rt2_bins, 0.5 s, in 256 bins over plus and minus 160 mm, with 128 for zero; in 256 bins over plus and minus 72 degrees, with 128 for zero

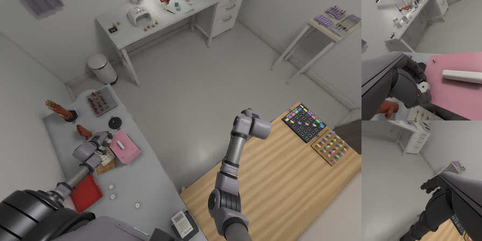R 597 -185 315, 0 0 -100, 100 0 0, 96, tips 15 -12 123, 26 105 124, 5 106 125, -16 106 122, -40 102 103. L 235 533 132, 1 1 -100, -94 -34 -1, 30, tips 15 -24 125, 22 -69 126, 5 -70 126, -11 -40 66, -27 -37 59. Base. Camera 212 21 1052, 34 14 -93, 38 -93 0

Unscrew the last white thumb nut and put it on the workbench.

0 128 128 128 128 128 128 0 128 128 128 128 128 128 128 128 128 128 128 128 128 128 128 128 128 128 128 128 128 246 128 124 127 128 133 127 128 135 127 128 128 128 128 128 128 128 128 128
